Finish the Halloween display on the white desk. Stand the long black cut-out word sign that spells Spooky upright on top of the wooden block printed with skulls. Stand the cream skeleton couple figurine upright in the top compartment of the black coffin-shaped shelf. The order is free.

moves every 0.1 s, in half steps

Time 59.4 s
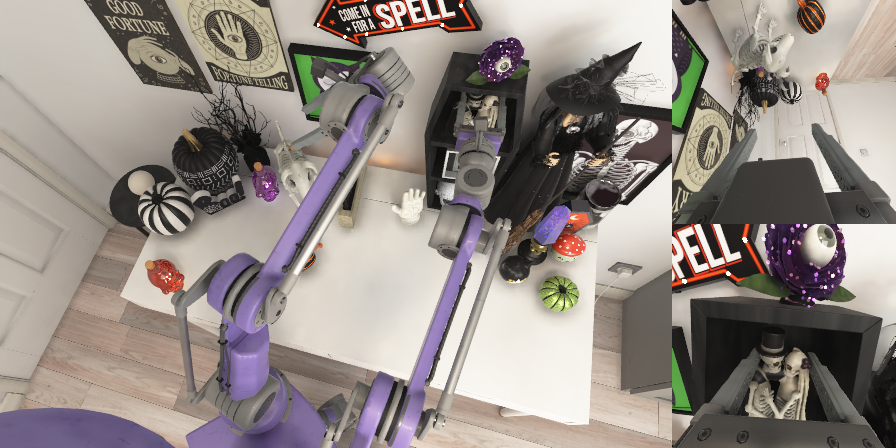C564 R561689411522509597598500478066e504689255 L464680389428567516479500402080e452657295

R504508509
R502506504
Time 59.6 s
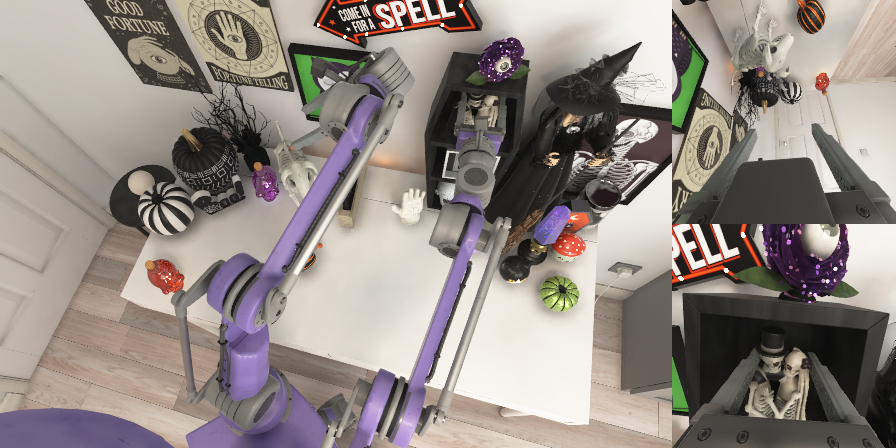C564 R561691411522509597598500478066e505692256 L464680389428567516479500402080e452657295

R500504500
R499502498
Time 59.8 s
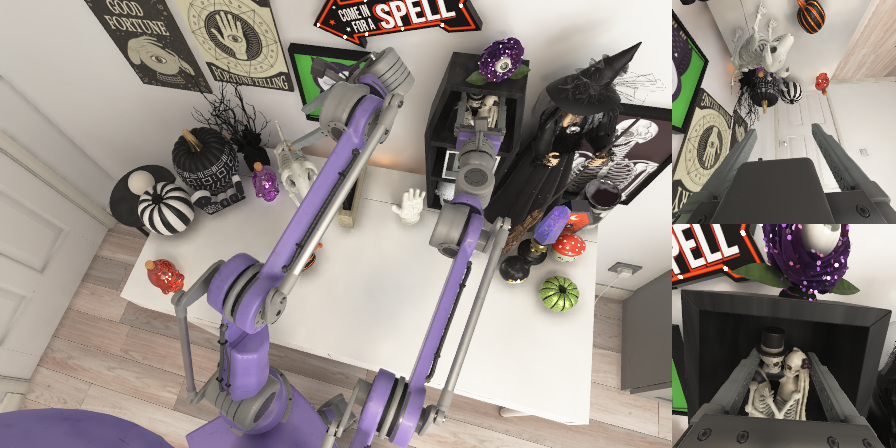C564 R561691411522509597598500478066e505692256 L464680389428567516479500402080e452657295

hold
hold
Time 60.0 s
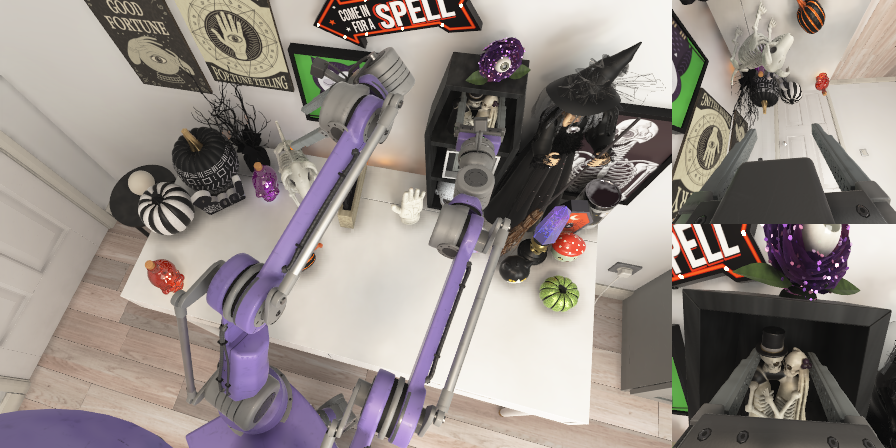C564 R561691411522509597598500478066e505692256 L464680388428567516479500402080e452657295

R500502500498500501514
hold
